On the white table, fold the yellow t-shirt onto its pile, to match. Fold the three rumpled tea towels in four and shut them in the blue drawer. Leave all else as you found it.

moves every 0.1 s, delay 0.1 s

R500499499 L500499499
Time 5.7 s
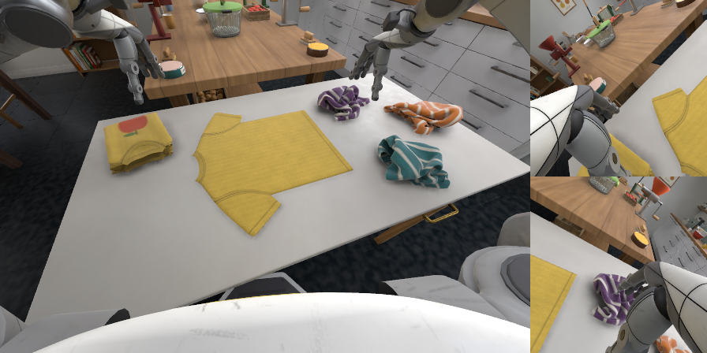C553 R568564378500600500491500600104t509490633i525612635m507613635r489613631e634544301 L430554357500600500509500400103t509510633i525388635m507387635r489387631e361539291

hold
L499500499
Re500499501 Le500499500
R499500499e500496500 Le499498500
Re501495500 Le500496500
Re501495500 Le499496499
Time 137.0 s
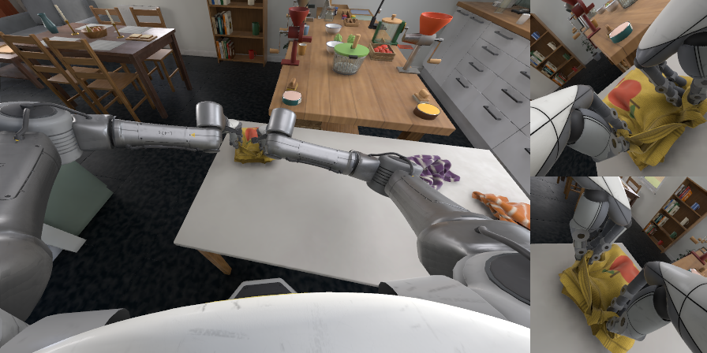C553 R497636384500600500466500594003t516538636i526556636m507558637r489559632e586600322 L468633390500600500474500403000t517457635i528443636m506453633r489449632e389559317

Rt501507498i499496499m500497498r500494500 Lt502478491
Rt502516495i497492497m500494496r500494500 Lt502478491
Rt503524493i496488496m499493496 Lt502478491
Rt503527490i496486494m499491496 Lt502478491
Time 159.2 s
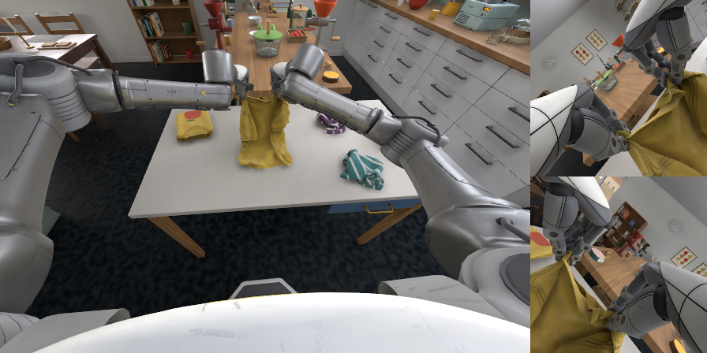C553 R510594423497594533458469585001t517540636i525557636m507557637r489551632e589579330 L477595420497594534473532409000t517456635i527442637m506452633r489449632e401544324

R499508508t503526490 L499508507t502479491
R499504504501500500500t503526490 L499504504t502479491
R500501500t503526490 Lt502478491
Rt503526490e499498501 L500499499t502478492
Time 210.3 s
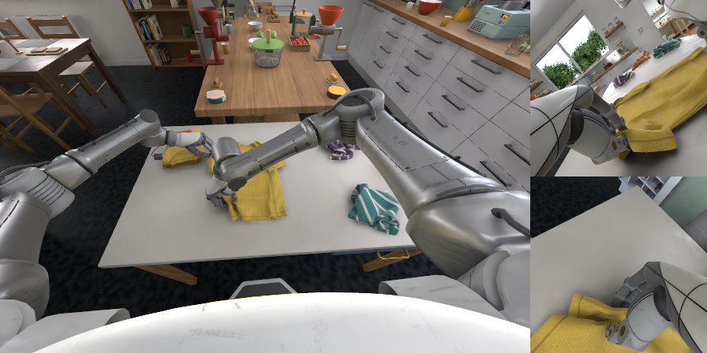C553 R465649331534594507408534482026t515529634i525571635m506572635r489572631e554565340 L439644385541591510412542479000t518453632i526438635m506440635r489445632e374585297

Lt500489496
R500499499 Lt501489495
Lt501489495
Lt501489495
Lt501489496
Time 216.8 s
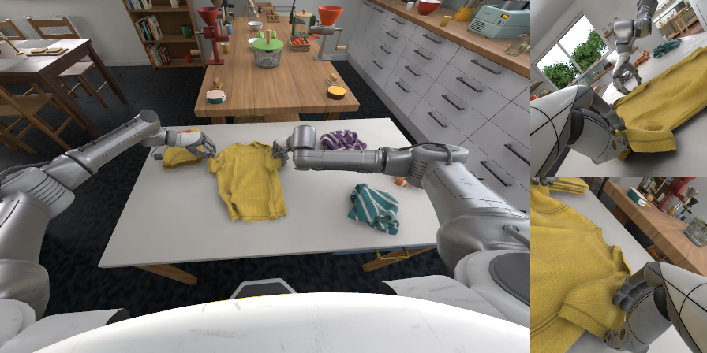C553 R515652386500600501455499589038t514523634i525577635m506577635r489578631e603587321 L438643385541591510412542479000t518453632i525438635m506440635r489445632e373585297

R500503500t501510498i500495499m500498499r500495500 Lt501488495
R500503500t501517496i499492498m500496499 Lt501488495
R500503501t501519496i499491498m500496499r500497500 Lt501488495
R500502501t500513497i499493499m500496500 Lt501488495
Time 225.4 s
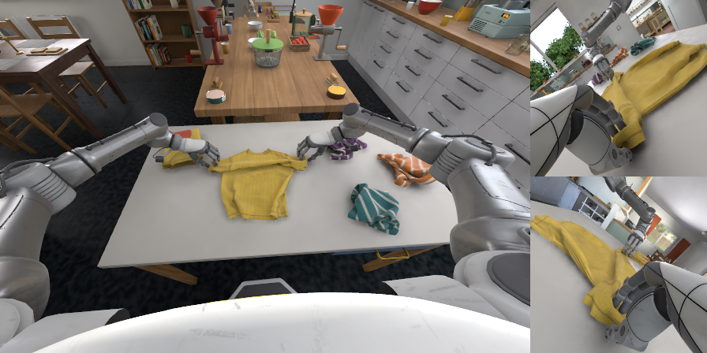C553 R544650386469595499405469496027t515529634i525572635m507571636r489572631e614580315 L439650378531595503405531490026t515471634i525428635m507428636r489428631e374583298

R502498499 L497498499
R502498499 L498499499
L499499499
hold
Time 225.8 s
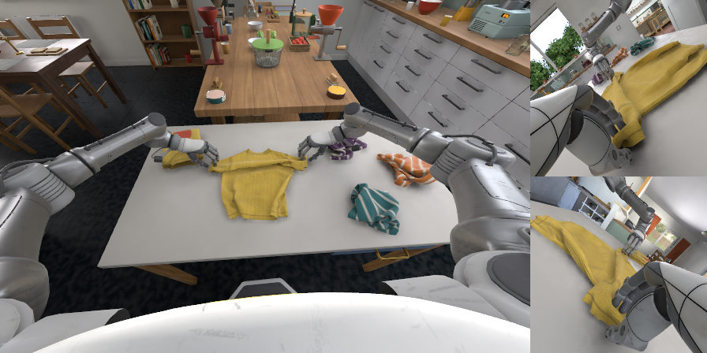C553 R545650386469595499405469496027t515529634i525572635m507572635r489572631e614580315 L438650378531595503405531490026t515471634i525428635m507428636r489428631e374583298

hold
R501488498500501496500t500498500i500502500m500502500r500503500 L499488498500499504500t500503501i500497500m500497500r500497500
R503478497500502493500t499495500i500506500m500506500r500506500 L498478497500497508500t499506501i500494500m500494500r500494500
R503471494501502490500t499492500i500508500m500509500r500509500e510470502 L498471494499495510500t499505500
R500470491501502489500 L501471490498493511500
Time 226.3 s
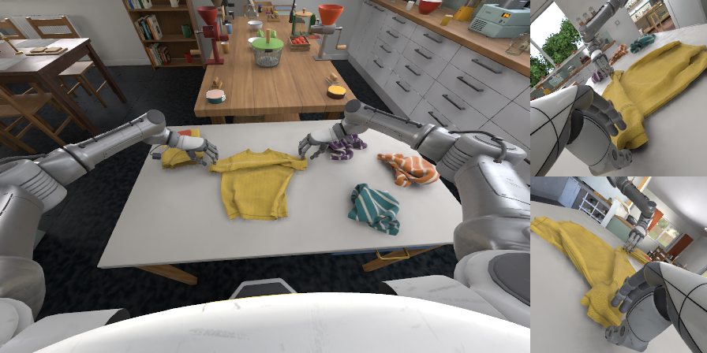C553 R546646386474597499403474498031t515527634i525574635m507574635r489575631e617576314 L437646378525597503404525488031t515473634i525425635m507426636r489425631e371578297

R495473485500501490500 L505475484498491509500e487467496
R491479477500500493500m500501500 L509480477498489507500
R487482469500500494500 L514484469498488506500
R484484463500500494500 L519487463498488505500
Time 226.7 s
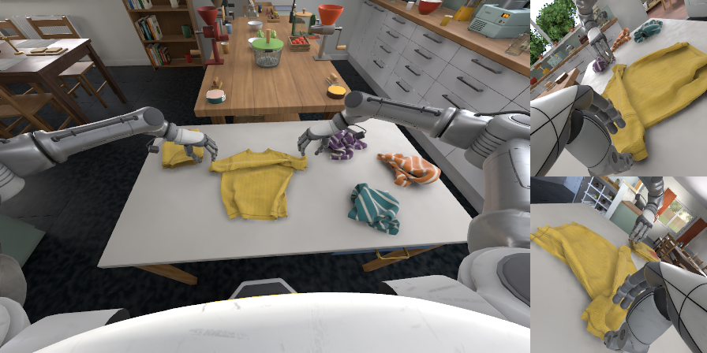C553 R545635380488599500401488499043t514521634i525580635m507581635r489581631e622563313 L438636372511599503404511474038t514476634i525422635m507422636r489422631e364564294

R481487460500500494500 L522490459498488505500
R480491460500500495500e503483498 L523492458498488505500
R480494462500500496500 L522495460499490504500
R481497464500500497500 L520498463499491503500
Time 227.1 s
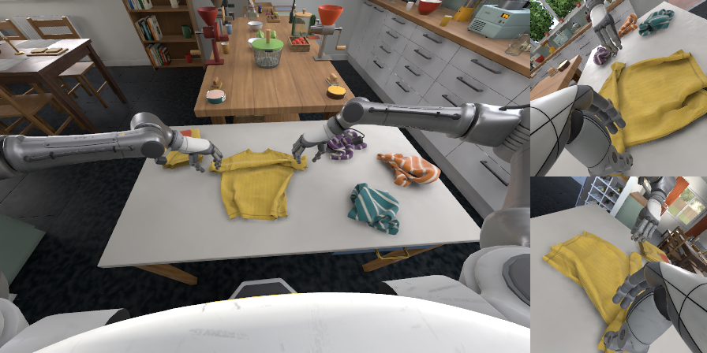C553 R537630363498600500400498500043t514521634i525580635m507581635r489581631e626553310 L447631354501600501410502456038t514476634i525422635m507422636r489422631e359557288

R481500465 L520500465499493501500
R481501466 L520502466500496500500
R480502466 L520504467500497500500
R480503467 L520506468500497500500
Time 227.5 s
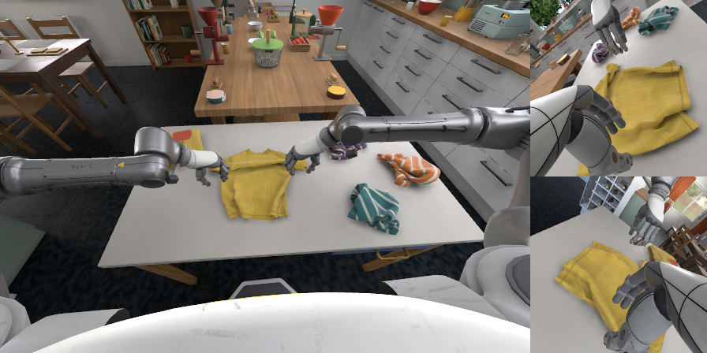C553 R529630348500600500400500500043t514521634i525580635m507581635r489581631e627553310 L456631339499600501415500448038t514476634i525422635m507422636r489422631e358565285

R481505469 L519507470500497500500
R483506473 L517508473500498499500
R486506479 L514507479500498499500
R490505484 L510505484
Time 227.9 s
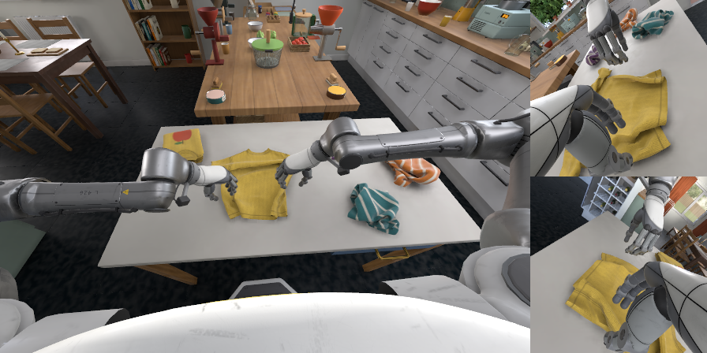C553 R521632336500600500400500500043t514521634i525580635m507581635r489581631e626559311 L464635327500600501417500444038t514476634i525422635m507422636r489422631e360576284

R494502491500499500500 L505503491
hold
hold
hold
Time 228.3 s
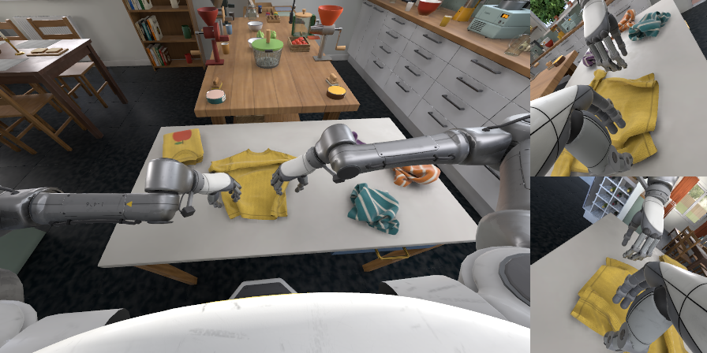C553 R519633333500600500400500499043t514521634i525580635m507581635r489581631e625560311 L466636324500600500417500444038t514476634i525422635m507422636r489422631e360578284

hold
R500499500500502500500t500499500i500502500m500501500r500501500 L500499499500496500500
R499499500500503500500t500497500i500503500m500503500r500503500 L500499500500492500500
R498500501500504500500 L501499499500489500500
R497500502500505500500 L501499499500486500500e506511502
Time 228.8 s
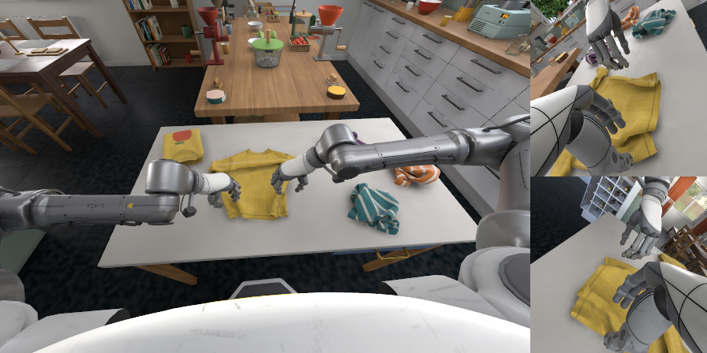C553 R519633334500600500400500501046t514520634i525582635m507582636r489582631e625561311 L465636324500600500421500439038t514476634i525422635m507422636r489422631e361580284

R497500502500506500500 L501500499500485501500e505491513
R497500502500506500500 L501501499500485501500e506464527
R497500502500506500500 L501501499500485500500e509452533
R497501502501506500500 L501500500500485500500e513454533
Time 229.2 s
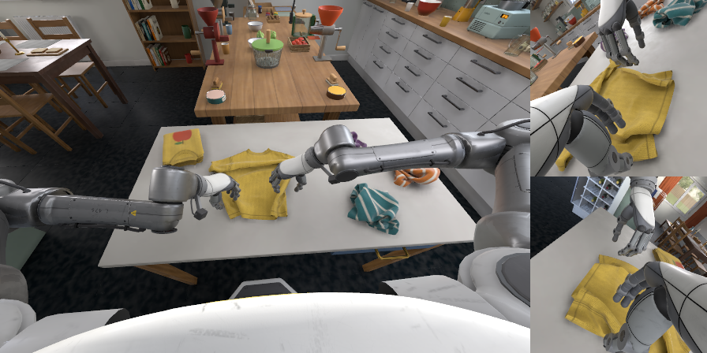C553 R517634335500600499401501511049t513518634i525583635m507584636r489584631e625565311 L466637324499600500438500422038t514476634i525422635m507422636r489422631e364571292

R498500502501506500500 L500500499500485500500e519456533
R498500501500506500500 L500500499499485500500e524460532
R498501501500505500500 L501501499499485500500e528462532
R498501501501505500500 L501502499499484500500e533462533
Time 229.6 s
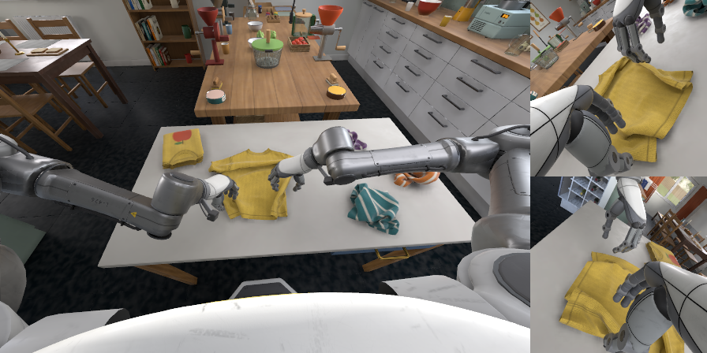C553 R516634336501600499402501518049t513518634i525583635m507584636r489584631e625567310 L466637324500600500454500411038t514476634i525422635m507422636r489422631e370558302

R498502501501506500500 L500502499499484501500e539462532
R498502501500506501500 L500502499499485501500e542461530
R498502501500506501500 L501501499500485501500e546464528
R498502500500506500500 L501502499500485501500e549468525
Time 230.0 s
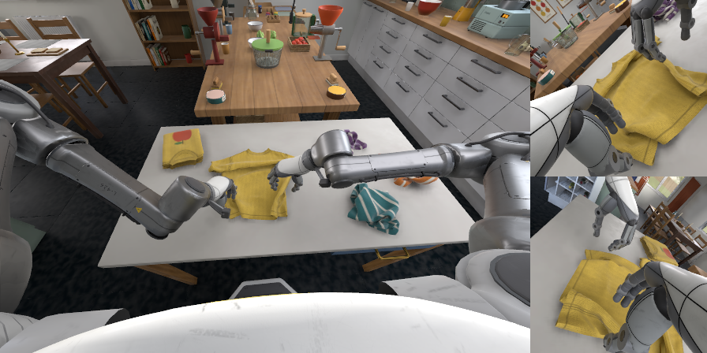C553 R515635337500600500404500528049t513518634i525583635m507584636r489584631e624572309 L466638324500600500478500402038t514476634i525422635m507422636r489422631e390539318

R499503500500506500500 L500503499499484501500e549471521
R498502500501506500500 L500503499499484501500e546478516
R498503500501506500500 L500503499500485501500e539487512
R498503500500505500500 L500504498500485501500e529498509
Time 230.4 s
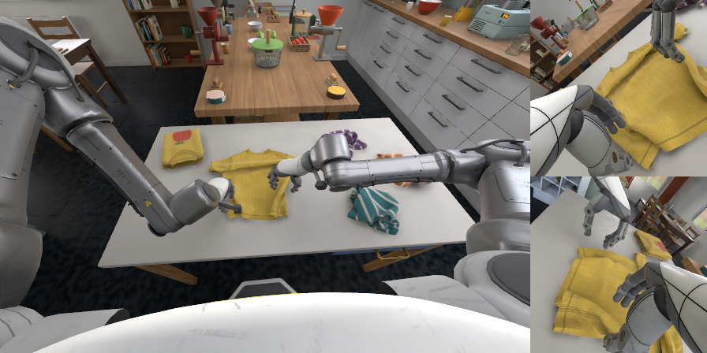C553 R515636338500600500407500536049t513518634i525583635m507584636r489584631e623576309 L466639325500600500502500400038t514476634i525422635m507422636r489422631e408530325

R499503500500505500500 L501504498500485500500e514511506
R499504499500506500500 L501505498500485500500e500522504
R498505499500506500500 L500505498500485500500e495527502
R498505499501506500500 L499505498500485501500e493527502
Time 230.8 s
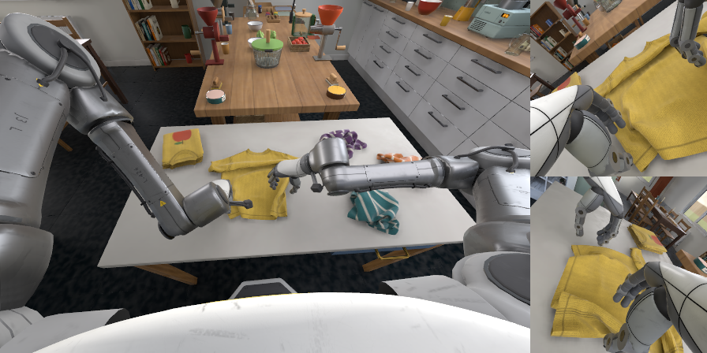C553 R514638338500600499410500544049t513518634i525583635m507584636r489584631e623580307 L466641325500600500524500403038t514476634i525422635m507422636r489422631e410537327

R499507499501505499500 L499506499500487501500e493529500
R500509499500504500500 L500509499500490500500e490532498
R500517499500502500500e497510497 L500514499500494500500e489534498
R499523499 L500518499e488535495
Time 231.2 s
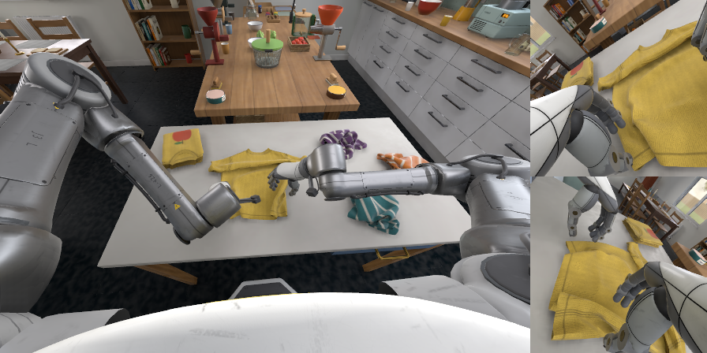C553 R514642338500600500413500550049t513518634i525583635m507584636r489584631e622584306 L466644324500600499541500409038t514476634i525422635m507422636r489422631e406550326

R499522499 L499517499e491529495
R500517499 L499513499e494520496
R500509499 L499507499e496512497
L500501499
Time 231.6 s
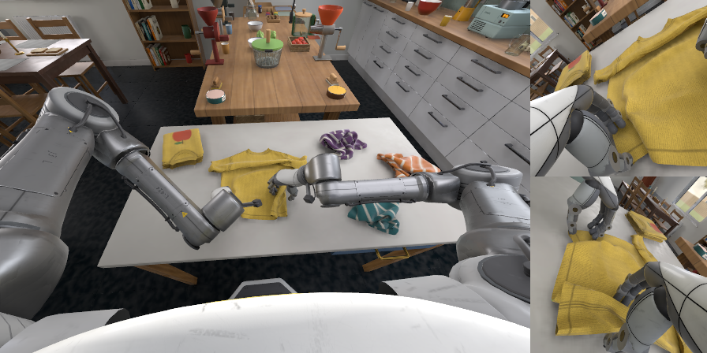C553 R514651338500600500413500550049t513518634i525583635m507584636r489584631e621589304 L466651324499600499541500409038t514476634i525422635m507422636r489422631e404560324

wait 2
Rt500502500i500499500m500498500r500498500
Rt500504499m500499499r500497500
Rt501509499i500496500m500498499r500495500
Rt500503500i500498500m500497500r500498500
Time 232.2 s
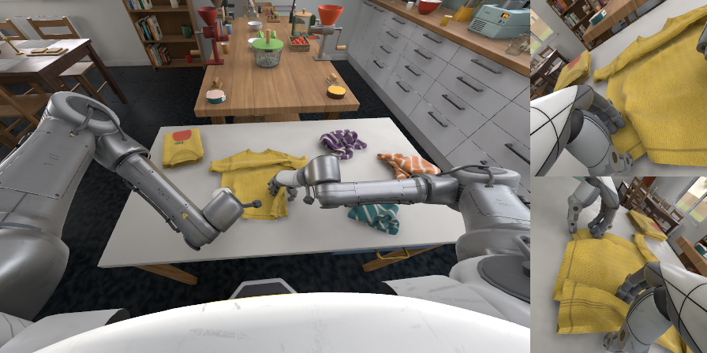C553 R514651338500600500413500550045t514521634i525582635m507583635r489582631e621589304 L466651324499600500541500409038t514476634i525422635m507422636r489422631e403560324

Rt500499500i501500500m500500501r500497500
Rt500504499i500497500m500498500r500499500
Rt500500501i500499500m500499500
Rt500501500
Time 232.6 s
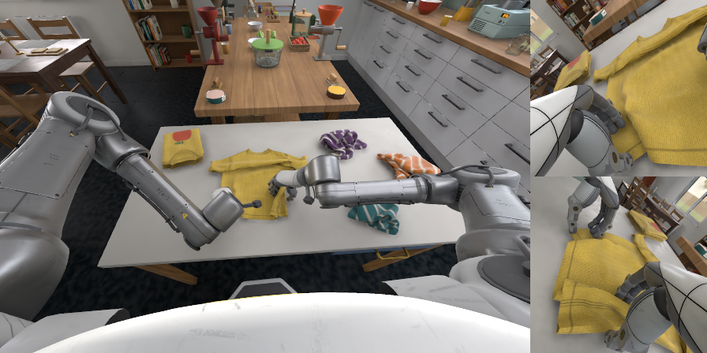C553 R514651338500600500413500550039t514525633i525579635m507581635r489579631e621589304 L466651324499600500541500409038t514476634i525422635m507422636r489422631e403560324

Rt500506499i500497499m500497499r500497500
Rt500501500i500497500m500497500
Ri500501500m500500501
Rt500504499i500498500m500499500
Rt500499500i500500501m500499500
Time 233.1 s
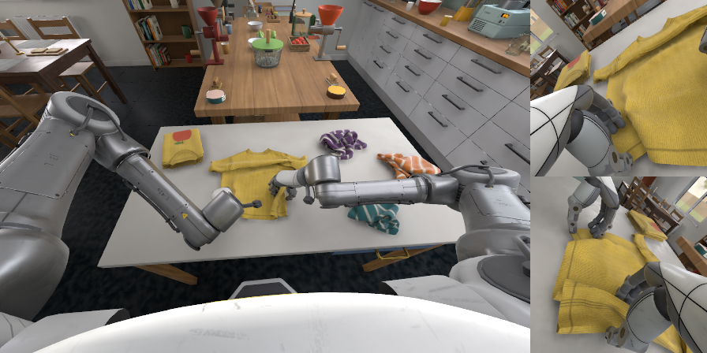C553 R514651338500600500413500550033t515529633i525577635m507578635r489576631e621589304 L466651324499600500541500409038t514476634i525422635m507422636r489422631e403560324

Rt500501500
Rt500505500i500498500m500497500r500497500
Rt500500501
Rt500499500m500499500
Rt500505499i500494499m500498500r500496500
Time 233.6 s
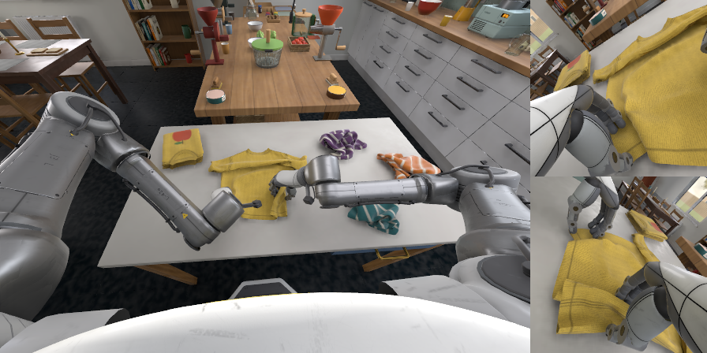C553 R514651338500600500413500550030t515529634i525575635m507575635r489573631e621589304 L466651324499600500541500409038t514476634i525422635m507422636r489422631e403560324

Rt500499500i500499500m500499500r499500500
Rt500501500r500499500
Rt500506499i500498500m500497500r500497500
Rt501514497i499493499m500496499
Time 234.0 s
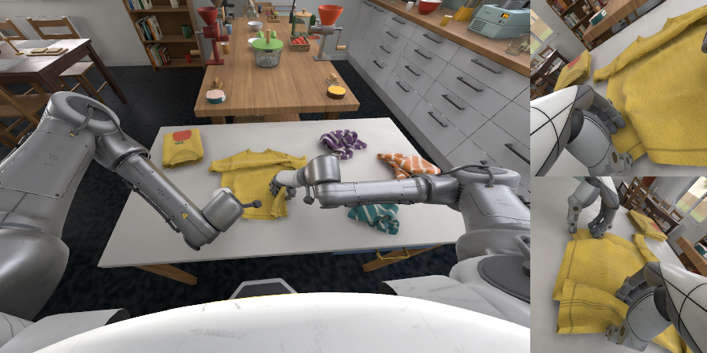C553 R514651338500600500413500550025t515532634i525573635m507573635r489571631e621589304 L466651324499600500541500409038t514476634i525422635m507422636r489422631e403560324

Rt501516496i499491498m500495499
Rt501513496i499492498m500495499r500498500
Rt500508497i500494498m500495499r500497500
Rt499505498i500496499r500497500
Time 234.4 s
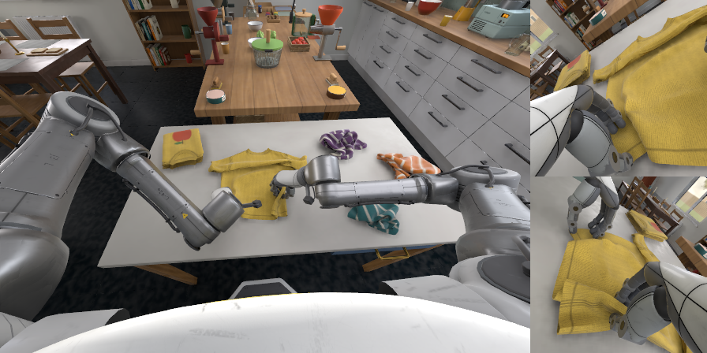C553 R514651338500600500413500550002t518547630i524563633m507567634r489567631e621589304 L466651324499600500541500409038t514476634i525422635m507422636r489422631e403560324

Rt499504499r500497500
Rt499504499m500498500
Rt499505499i499496499m500497500r500498500
Rt499505499i499495499
Rt499506498m500497499r500498500
Rt500506498i500493499m500497499r500498500
Rt500507497i500493498
Rt500507497m500497499r500498500
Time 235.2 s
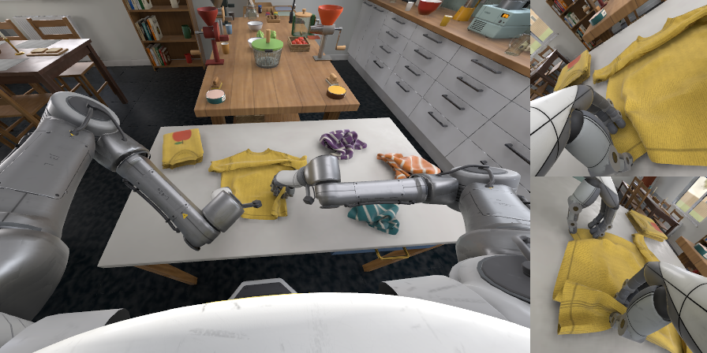C553 R514651338500600500413500550000t518547631i524563634m507564634r489562632e621589304 L466651324499600500541500409038t514476634i525422635m507422636r489422631e403560324

Rt500508497m500496499
Rt500508497i499493498
Rt500508497
Rt500508497r500499500
Rt500509497i499492497
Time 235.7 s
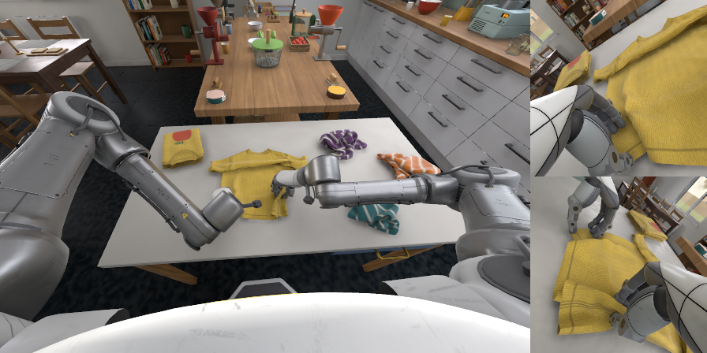C553 R514651338500600500413500550000t518547631i524563635m507563634r489561632e621589304 L466651324499600500541500409038t514476634i525422635m507422636r489422631e403560324

Rt500509497
Rt500509497m499496499 L500500499
Rt500509497r500499500 L500501499
Rt500509496
Rt500509496 L499500499
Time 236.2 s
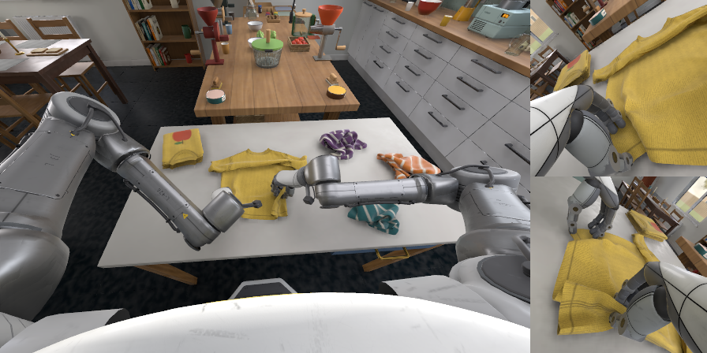C553 R514651338500600500413500550000t518547632i524563635m506563635r489560632e621589304 L466652324499600500541500409038t514476634i525422635m507422636r489422631e404560324

Rt500509496m500496498 L499500499
Rt500510496 Lt500498500i500502500m499502500r500502500
Rt500510496 L499501499t500495499r500505500
Rt500510496 L499501500t501488498i499506499m500504499r500506500
Rt500510496 L499500501t501482496i499510498m500505498r500505500
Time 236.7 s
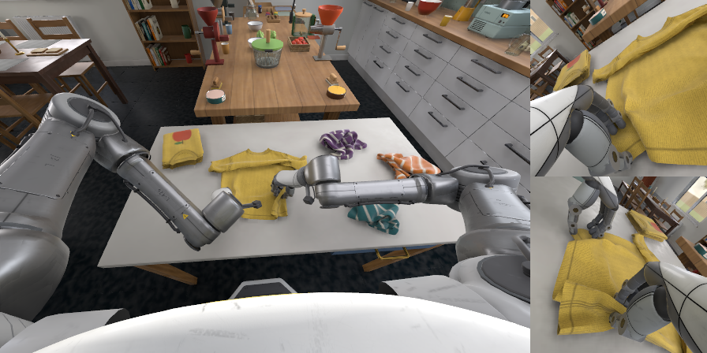C553 R514651338500600500413500550000t518547631i524563635m506563635r489560632e621589304 L466652325499600500541500409033t515473634i525424635m506424636r489425631e403561324

Rt500510496 L499500501t501484496i499510498m500505498
Rt500510496 L499501501t500489497i499507498m500505499r500503500
Rt500510496 Lt499494499i500505499m500505500r500503500
Rt500510496 L499500500t499496499r500503500
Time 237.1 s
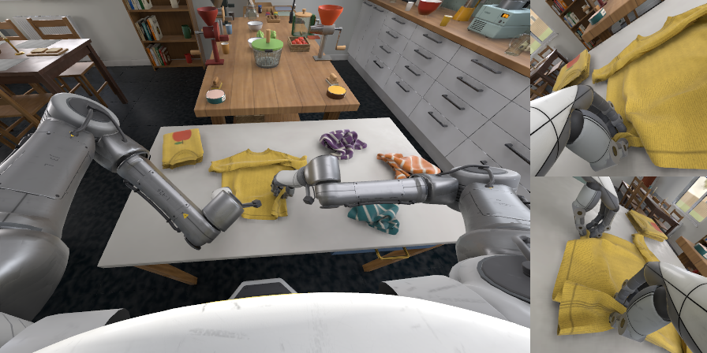C553 R514651338500600500413500550000t518547631i524563635m506563635r489560632e621589304 L466652325499600499541500409007t518456630i524434633m506431634r489430631e403561324

Rt500510496 L498500500t499496500i500504500m500503500r500503500
Rt500510496 L498500501t499495499i500504500m500504500r500504500
Rt500510496 L499501501t499495499i500504499r500504500
Rt500510496 L499501501t499495498i499505499m500504499r500504500
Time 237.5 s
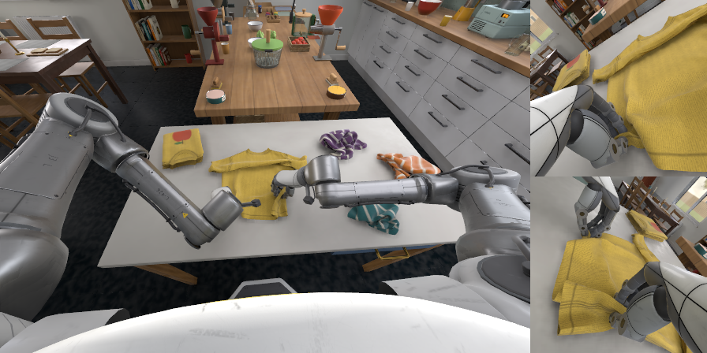C553 R514651338500600500413500550000t518547631i524563635m506563635r489560632e621589304 L465652326499600500541500409002t518454631i524437633m506435634r489435631e402560324

Rt500510496 Lt499494498m500504499r500503500
Rt500510496 L499501501t499494498
Rt500510496 Lt500493498i500505499
Rt500510496 L499502500t500492498r500501500
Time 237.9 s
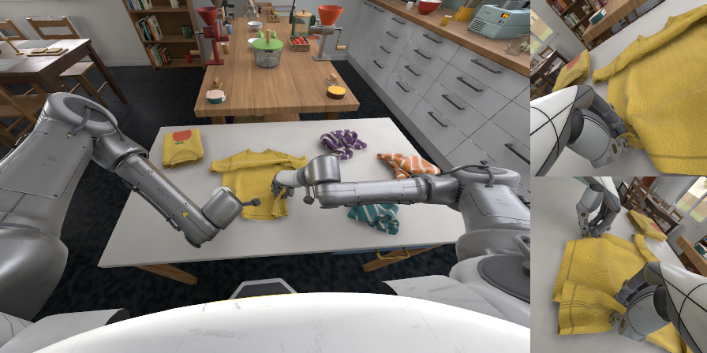C553 R514651338500600500413500550000t518547631i524563635m506563635r489560632e621589304 L465652327499600500541500409001t518455631i524438634m506436634r489438631e402560324

Rt500510496 L499502500t500492497m500503499
Rt500510496 L499501500t500491497i499505498m500504499r500502500
Rt500510496 Lt500491497i499506498
Rt500510496 Lt500491497
Rt500510496 Lt500491497
Rt500510496 Lt500491497m500504499
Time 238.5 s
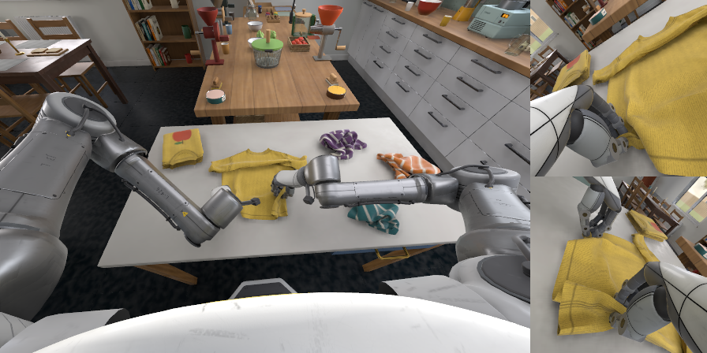C553 R514651338500600500413500550000t518547631i524563635m506563635r489560632e621589305 L465652327499600500541500409001t518455632i524438634m507437634r489440631e402560324

Rt500510496 Lt500491497r500501500
Rt500510496 Lt500491497
R501496499501498501500t500510496 L499499499500501500500t500490497e495502498
R502492499502496503500t500510496 L498496498500503500500t500490497i499507498e489504495
R504489499503494505500t500510496 L497492496500505499500t500490497m500504499e488500494
R506488499503493507500t500509496 L496490495500506499500t500490496i499508497m500505498r500501500e485498493
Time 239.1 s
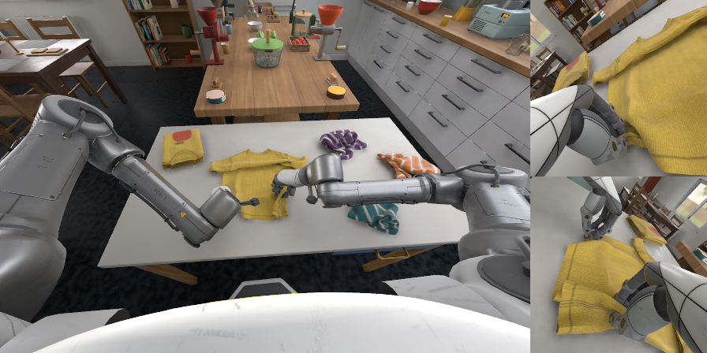C553 R515648338496600502411495545000t518547631i524563635m506563635r489560632e624587303 L464651326500600500538500407000t518454632i524438634m507437635r489441631e399561322

R507490499503492508500t500509496 L496491495500506499500t500490495
R507494499503492508500t500509496 L496495496500506500500t500489495i500509497m499506498r500502500
R507498499503492508500t500509496 L496498496500506500500t500489496
R508500499502492508500t500509497 L496499496500506500500t500489496e487503493
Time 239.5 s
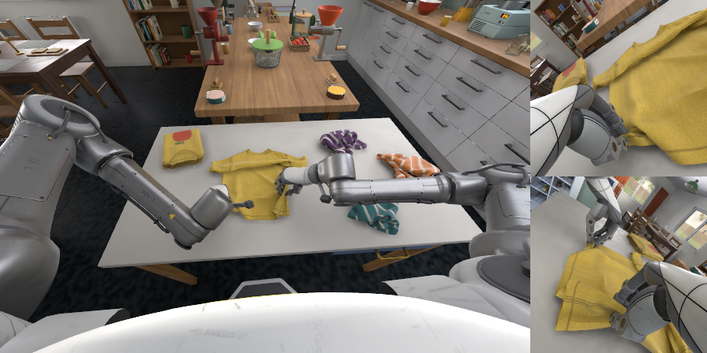C553 R518646338484598506407483534000t518547631i524563635m506563635r489559632e630581299 L463649325500600500529500404000t518454632i525439634m506438635r489442631e394559320

R508500499501492508500t500509497 L495499496500506499500t500489496m500505498e484506490
R508500500501492508500t500509497 L494499496501506499500t500489496e484505490
R509500500502492509500t500509496 L494499496501506500500t500489496e487502492
R509501499502493509500t500509496r500499500 L495500496500506500500t501489496e490498494
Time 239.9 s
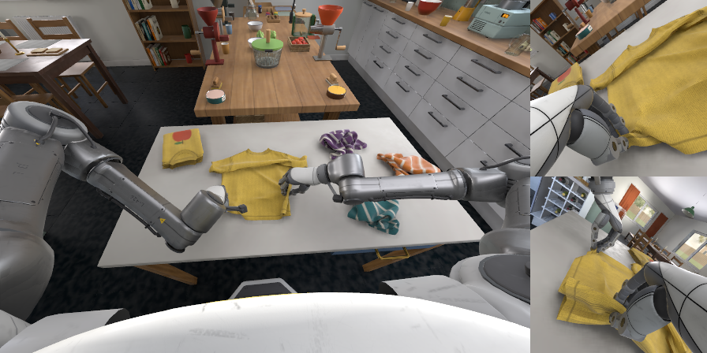C553 R521646338471595506407470522000t518548631i524563635m506562634r489559632e633573298 L461648324500600500520500402000t518454632i525439634m506438635r489443631e388561317

R509501499501493508500t500509496i499491497 L495500496500506500500t501489496
R509502499501492508500t500509497 L494499496500506500500t501489496
R508501500502493508500t500509497 L494499497500505499500t501488496
R509501500502494506500t500509496 L495500497500504499500t501488495i498508497
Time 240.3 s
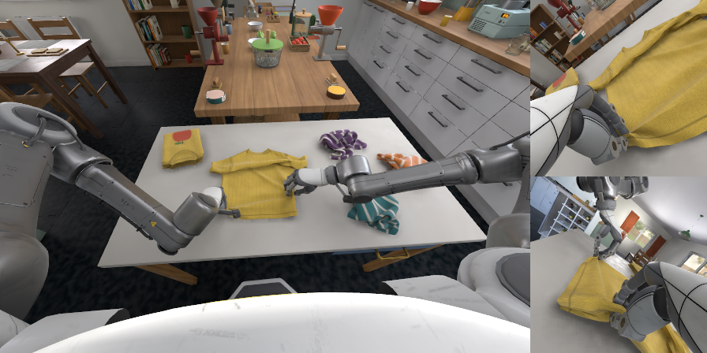C553 R525646339458591505410458511000t518548632i525562635m506562634r489559632e630557306 L458648323500600500512500401000t518454632i525439635m506438635r489443631e384559314

R508501499501495504500t500510496m500497499e485480518 L496500496500504500500t501488495e496499496
R505501499500496503500t500510496 L497499497500503500500t501488495i498509497m500506497r500501500e496494498
R502501499t500510496 L498499499t501488495e498495499
Rt500510496 Lt501488496m500506498e499499499
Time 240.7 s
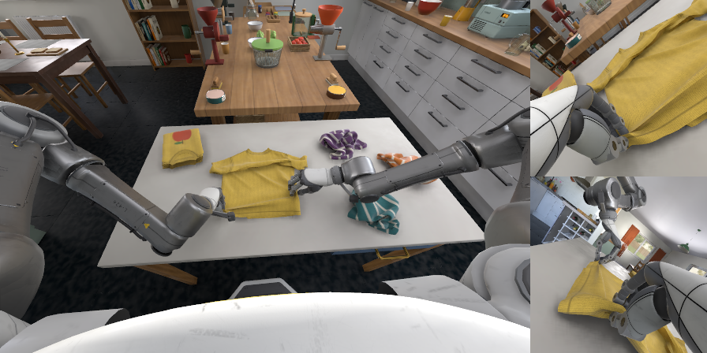C553 R527647339453588503412453506000t518548632i525562635m506561634r489559632e626551310 L457648322500600500508500400000t518454632i524439635m507438635r489443631e382558313

Rt500510496m500497499 Lt501488496
Rt500510496 Lt501488495
Rt500510496 Lt501488495i499510497m499507497
Rt500510496 Lt501488495
Rt500510496 Lt501487495
Rt500510496 L499500499t501487495r500501500
Rt500510496 Lt501487495
Rt500510496 Lt501487494
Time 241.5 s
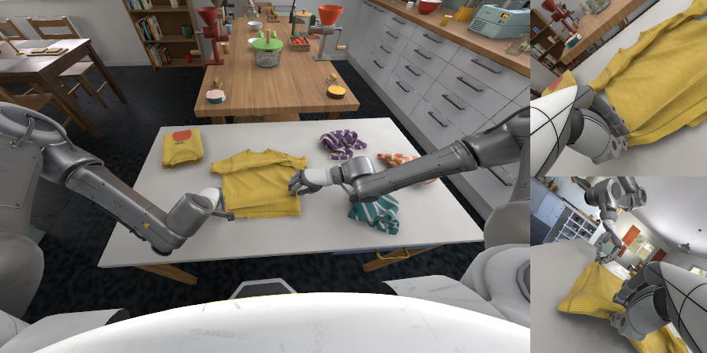C553 R527647339454589503412454506000t518548632i525563635m506561634r489559632e626551311 L457648322500600500508500400000t518455633i525440635m506439635r489445631e382558313

Rt500510496 L499499499t501487494
Rt500510496 Lt501486495
Rt500510496 Lt501486495 B499500500
Rt500510496 Lt501486495 B490500500
Rt500510496 Lt501486494 B476500500
R500497495t500510496 Lt501486494m500507497 B462500500
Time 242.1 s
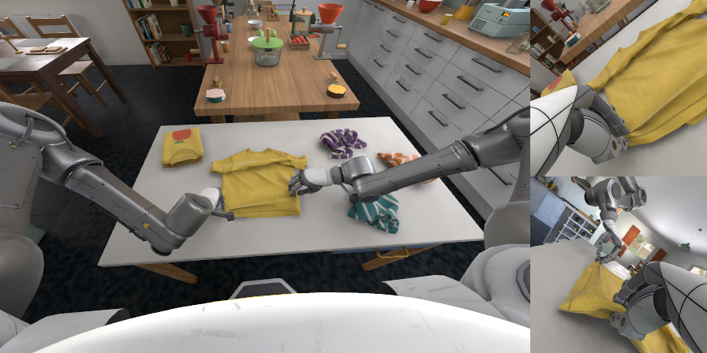C554 R527648338454589503412454506000t518548632i525563635m506561634r489559632e626551310 L457649321501600499508499400000t518454633i525440635m506439636r489445631e382558312

Rt500510496r500499500 Lt501486494 B455500500
Rt500510496 Lt501486495 B458500500
Rt500510496 Lt501486495 B470500500
Rt500510496 Lt501486495 B486500500
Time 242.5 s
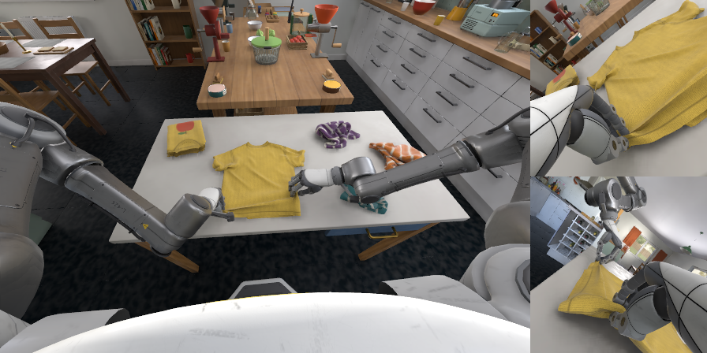C553 R527646340454588504412453505000t518548632i525563635m506561634r489558632e626552313 L457648323500600500508500400000t518454633i525440635m506439636r489445631e382559316

Rt500510496 Lt501486494i498510496
Rt500510496 Lt501486494
Rt500510496 Lt501486494r500501500
Rt500510496m500497499 Lt501486494
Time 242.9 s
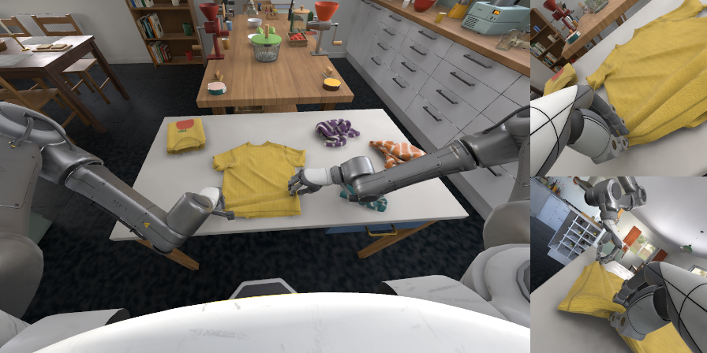C553 R527647338454589503412454506000t518548632i525562635m506561634r489558632e626551310 L457649322500600499508499400000t518454633i525440635m506439636r489445631e382558312

Rt500510496 Lt501486494
Rt500510496 Lt501486494
Rt500510496 Lt501486494
Rt500510496 Lt501486494
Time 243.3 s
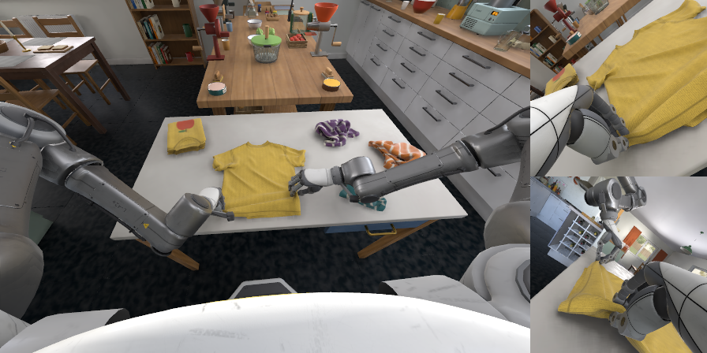C553 R527647339454589503412454506000t518548632i525562635m506561634r489558632e626551311 L457648322500600500508500400000t518454633i525440635m506439636r489446631e382558313

Rt500510496 Lt501486494
Rt500510496 Lt501486494
Rt500510496 Lt501486495
R499500499500500498500t500510496 L500500499t501486495
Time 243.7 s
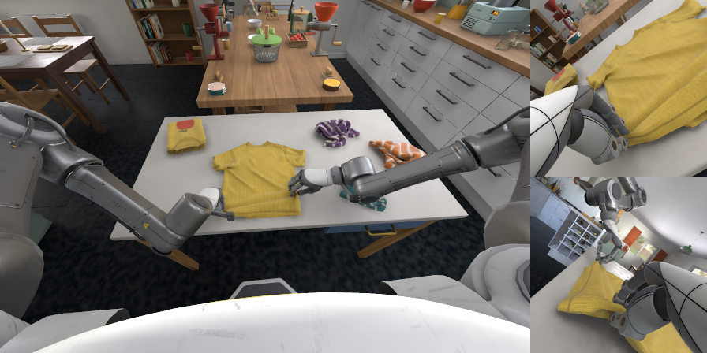C553 R527647339454589503412454506000t518548632i525562635m506561634r489558632e626551311 L457648322500600500508500400000t518454633i525440635m506439635r489446631e382558313

R499502499500499496500t500510496 L500502499t501486494
R499503499500499493500t500510496 L500503498t501486494
R499504499500499490500t500510496 L499503497t501486494
R498503499500498489500t500506497i499493497m500499499r500502500 L499503497t501486494
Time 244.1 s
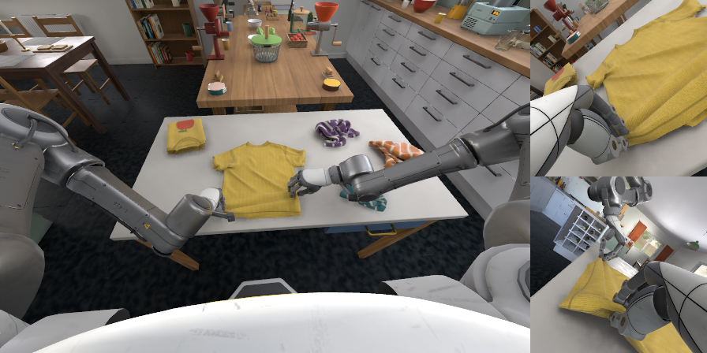C553 R527649338462593502407462505000t518548632i525562635m506561634r489558632e625550312 L457650321500600500508500400000t518454633i525440635m506439635r489446631e382559313

R498502499499498489500t498495500i499501499m500505500r500508500 L500503498t501486494
R499501499499498489500t497484502i500507500m500510501r500512500 L500503499t501486494
R500500499500498489500t497482503i500509501m500510501r500512500 L500502499t501486495
R501500499500498489500i501508501 L500501499t501486495
